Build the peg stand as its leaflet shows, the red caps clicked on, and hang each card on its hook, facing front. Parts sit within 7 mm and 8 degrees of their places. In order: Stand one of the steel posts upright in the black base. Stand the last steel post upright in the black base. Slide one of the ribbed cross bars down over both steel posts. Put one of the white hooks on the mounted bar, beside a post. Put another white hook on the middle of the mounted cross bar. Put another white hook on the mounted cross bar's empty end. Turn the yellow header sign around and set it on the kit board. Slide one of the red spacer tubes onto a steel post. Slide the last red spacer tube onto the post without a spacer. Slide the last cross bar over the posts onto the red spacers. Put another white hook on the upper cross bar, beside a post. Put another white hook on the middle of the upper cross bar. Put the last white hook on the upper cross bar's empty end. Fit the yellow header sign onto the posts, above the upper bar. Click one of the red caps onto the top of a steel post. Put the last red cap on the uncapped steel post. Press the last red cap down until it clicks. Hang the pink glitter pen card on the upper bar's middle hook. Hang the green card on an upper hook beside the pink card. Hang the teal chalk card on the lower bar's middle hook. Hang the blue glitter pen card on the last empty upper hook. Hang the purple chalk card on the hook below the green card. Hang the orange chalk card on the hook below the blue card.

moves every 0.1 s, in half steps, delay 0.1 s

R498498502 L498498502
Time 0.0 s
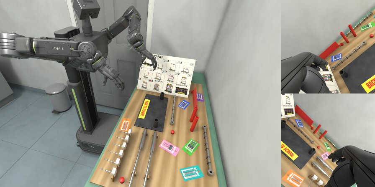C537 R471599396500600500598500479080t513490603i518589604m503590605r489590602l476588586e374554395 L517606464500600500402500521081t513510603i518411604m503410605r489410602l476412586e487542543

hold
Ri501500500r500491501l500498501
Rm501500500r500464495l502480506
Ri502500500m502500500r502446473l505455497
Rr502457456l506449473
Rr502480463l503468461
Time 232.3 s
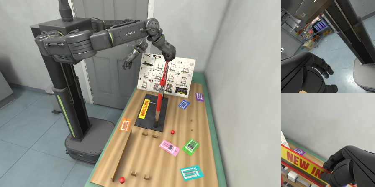C537 R540576428508595531597500475000t514533604i520543605m507544602r491536547l482535543e446546386 L481623492492600495587509549021t512477605i520443606m505443605r492466555l482467550e478566569

R496510500e502502502
R498510500t502525487i496486492
R498510500
R496512500
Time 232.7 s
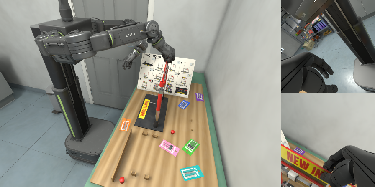C537 R540578428508595531597500475000t514533604i520544604m507544602r491536547l482535543e446546385 L480623492492600495587509549021t512477605i520443606m505443605r492466555l482467550e478566569

R496512500
R496512500
R496512500
R496512500
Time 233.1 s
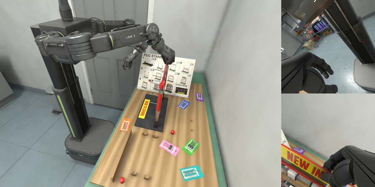C537 R540581428508595531597500475000t514533604i520544604m507544602r491536547l482535543e446548385 L480623492492600495587509549021t512477605i520443606m505443605r492466555l482467550e478566569

R496512500
R498512500
R498510500
hold
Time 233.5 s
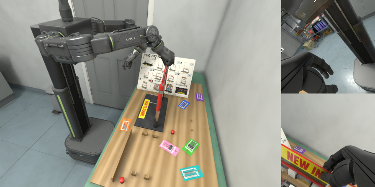C537 R540583428508595531597500475000t514533604i520544604m507544602r491536547l482535543e446549385 L481623492492600495587509549021t512477605i520443606m505443605r492466555l482467550e478566569

R496502500
hold
hold
hold
Rt501519491i497489495m497492495
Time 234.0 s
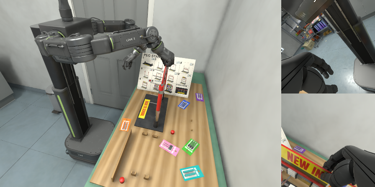C537 R540584428508595531597500475000t514533604i520544604m507544602r491536547l482535543e446549385 L480623492492600495587509549021t512477605i520443606m505443605r492466555l482467550e478566569

Rt500507498i499496499m499497499
Rt500499500i501500500m501500500
Rt501499500i501501500m502501500
Rt500499500i500502500m501502500
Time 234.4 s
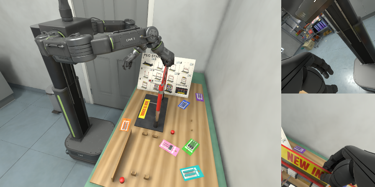C537 R540584428508595531597500475001t514531604i520545605m507545603r491536547l482535543e446549385 L480623492492600495587509549021t512477605i520443606m505443605r492466555l482467550e478566569

Rt500498500i500502500m501503500
Rt500496500i500504500m501504500
hold
Rt500497500i500504500m499503501r500500501l500499502
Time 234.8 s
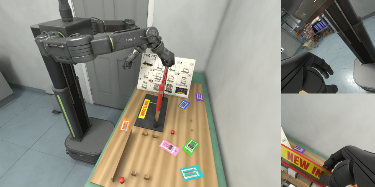C537 R540584428508595531597500475008t514528604i520549605m508549603r491536547l482535543e446549385 L481623492492600495587509549021t512477605i520443606m505443605r492466555l482467550e478566569

Rt499498500i500504500m499503502r500498505l500499505
R498496498t499497500i500505500m499505502r500499504l500499503
R496484494t499496500i500506500m499506501r500498506
R495466490m499504501r500499504l500500501
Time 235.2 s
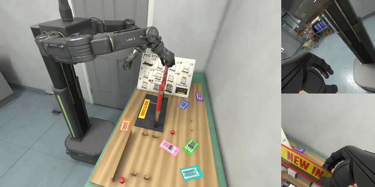C537 R540583428508595531597500475017t513524604i520554605m507554605r491535552l482533546e446549385 L481623492492600495587509549021t512477605i520443606m505443605r492466555l482467550e478566569

R493442483r500499504
R490426471m499501500
R482420447500502500500l501500501e479470488
R474426420498504500500t500496501i500503501m499503500l501500501e470472476
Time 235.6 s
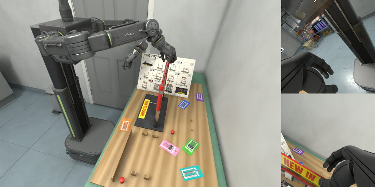C537 R539572423508595531597500475021t513523604i520557605m505556605r491533555l482533547e444545384 L481623492492600495587509549021t512477605i520443606m505443605r492466555l482467550e478566569

R466456396496510500500t500491500i500508500m500508500l500500501e459484461
R459488381492516503500t500492500i500507500l500500501e450500452
R453520377490522503500t500495500l500500501e448508448
R451538379488526505500e446512450
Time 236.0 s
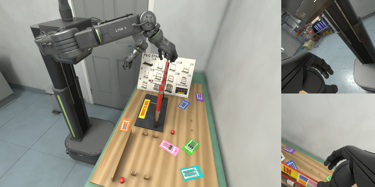C537 R534567407510596528595499469036t513515604i520564605m505563605r491534556l482533549e438543378 L480623492492600495587509549021t512477605i520443606m505443605r492466555l482467550e478566569

R447550386488528505500l500500501
R445556390488530505500
R446562392488532505500
R446566396490532505500
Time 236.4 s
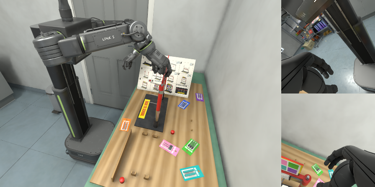C537 R524578384512598519587499452037t512514604i520564605m505564605r491534556l482533550e426547367 L480623491492600495587509549021t512477605i520443606m505443605r492466555l482467550e478566569

R444572398490532505500
R444574400490532505500e454524471
R442576402492532507500
R445580406492532507500
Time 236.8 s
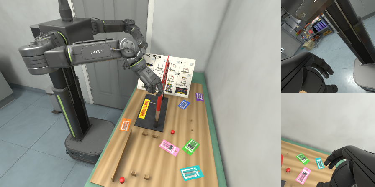C537 R516589368512599512578498438037t512514605i520564605m505564605r491534556l482533550e419551362 L480623491492600495587509549021t512477605i520443606m505443605r492466555l482467550e478566569

R445582408492532507500
R445584410492532507500
R445586412494532506500
R445590414494532506500
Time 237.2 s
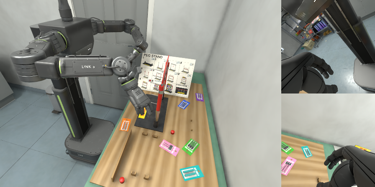C537 R506605350510599506563498423037t512514605i520564605m505564605r491534556l482533550e411557358 L480623491492600495587509549021t512477605i520443606m505443605r492466555l482467550e478566569

R447592414496532506500e488522495
R449594416496530506500e496526496
R452596419497530508500e506526502
R452600425497528508500
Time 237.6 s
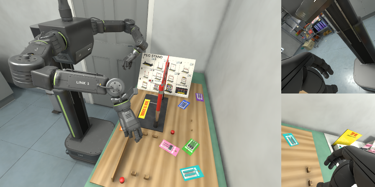C537 R498621335506600503548500412037t512514605i520564605m505564605r491534556l482533550e408561357 L480623491493600495587509549021t512477605i520443606m505443605r492466555l482467550e478566569

R454604429496528506500
R459608433496526506500
R463612439496522506500
R468614448496518506500
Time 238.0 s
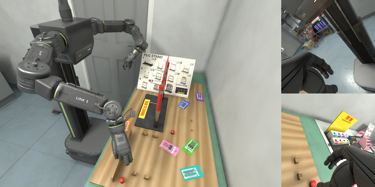C537 R491638324503600501536500407037t512514605i520564605m505564605r491534556l482533550e410566358 L480623491493600495587509549021t512477605i520443606m505443605r492466555l482467550e478566569

R475604462498514504500
R484592475498510502500e542546525
R491570487498506500500
R496552494
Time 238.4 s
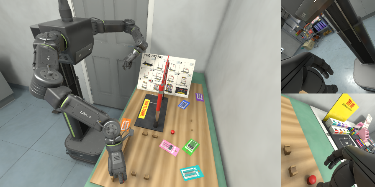C537 R487656317500600501528501404037t512514605i520564605m505564605r491534556l482533550e416575361 L480623491493600495587509549021t512477605i520443606m505443605r492466555l482467550e478566569

R498528500
hold
hold
hold
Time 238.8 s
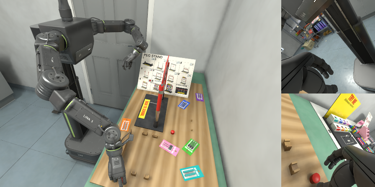C537 R487661316500600500527500404037t512514605i520564605m505564605r491534556l482533550e419578363 L480623491493600495587509549021t512477605i520443606m505443605r492466555l482467550e478566569

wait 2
R498498504
R498498506
hold
R498496504
hold
